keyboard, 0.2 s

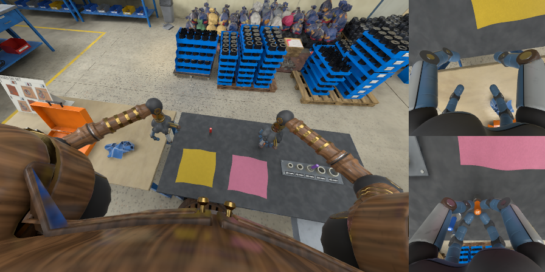R 423 853 443, 0 100 -1, -58 0 82, 25, tips 0 -22 179, 23 0 179, 0 23 179, -23 0 179. L -252 795 473, 0 100 0, 45 0 -89, 110, tips 0 65 179, 65 0 179, 0 -65 179, -65 0 179. Base. Camera 1743, 0 86 50, 100 0 0

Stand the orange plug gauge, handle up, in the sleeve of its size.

R> f10 s1 x9 thumb 0 2 0 index -1 0 0 middle 0 -2 0 ring 2 0 0
